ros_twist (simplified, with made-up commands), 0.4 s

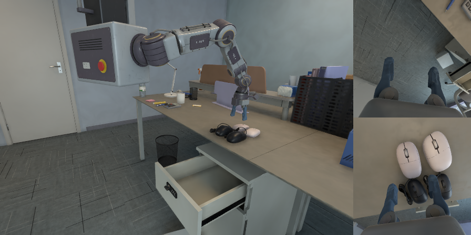R 427 -418 797, 0 1 -100, -42 -91 -1, 64. L 388 354 925, 0 0 -100, 0 -100 0, 72. Base. Camera -463 -677 1073, 77 56 -31, 59 -81 0

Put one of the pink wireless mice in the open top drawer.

right_twist: {linear: {x: 0.034, y: -0.015, z: -0.101}, angular: {x: 0.00, y: 0.01, z: -0.03}}
right_gripper: {position: 0.064}
left_twist: {linear: {x: 0.000, y: 0.000, z: 0.000}, angular: {x: 0.00, y: 0.00, z: 0.00}}
left_gripper: {position: 0.072}
cmd_vel: {linear: {x: 0.000, y: 0.000}, angular: {z: 0.000}}
